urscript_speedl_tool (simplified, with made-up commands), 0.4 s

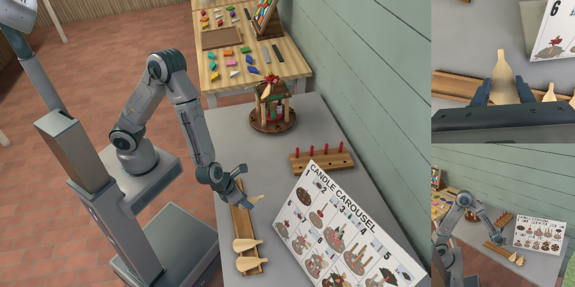R -20 942 702, 48 87 11, 37 -9 -92, 46. Base. Camera 1027, -10 67 73, 99 14 0

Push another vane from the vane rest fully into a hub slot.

speedl(in_tool([0.170, -0.111, 0.006, 0.15, 0.06, -0.72]), a=5)
rq_move(172)
set_base([0.000, 0.000, 0.000])
